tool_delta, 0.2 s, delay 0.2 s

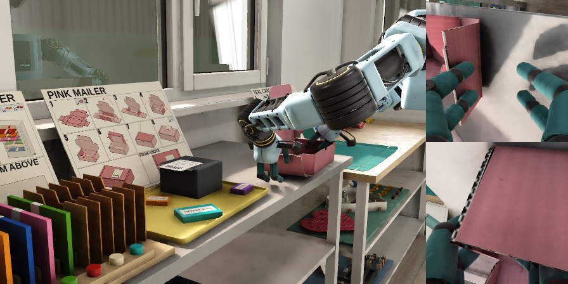R 337 308 1484, -41 74 54, -56 26 -78, 3, tips 19 -8 131, 19 10 130, -19 7 129, -19 -12 131. L 173 304 1191, 33 73 61, -35 69 -64, 45, tips 18 29 131, 19 -32 131, -19 -31 131, -19 33 131. Base. Camera 344, 0 19 98, 100 0 0

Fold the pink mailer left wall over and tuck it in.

R501501502501500499497t500529480i500463476m500473485r500546455 L500492526507500500485t500492500i500508500m500508500r500492500 B500500500
